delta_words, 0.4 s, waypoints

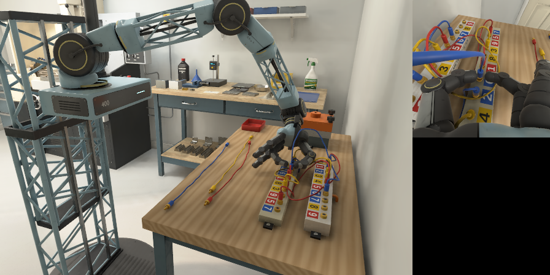R 286 417 850, -23 49 -84, -97 -3 25, 14, tips 0 -20 158, 30 117 164, 0 17 159, -30 117 163. Base. Camera 1350, 0 35 94, 100 0 0

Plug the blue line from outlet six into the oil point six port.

R left 2 up 25 near 7 tipaway 0 open 7t500497501i500508493m500503501r500507494
